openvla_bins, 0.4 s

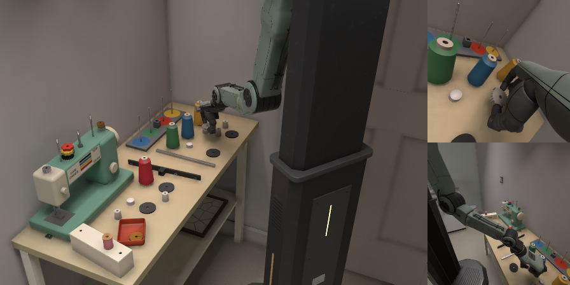R -24 -59 2043, -2 82 58, -33 -55 77, 23, tips 22 28 128, 22 86 130, 8 54 77, -14 51 68. Base. Camera 1102, 0 -84 -54

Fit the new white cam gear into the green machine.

128 80 98 128 128 128 18 128 131 127 129 125 127 128 128 128 128 128 128 128 128 128
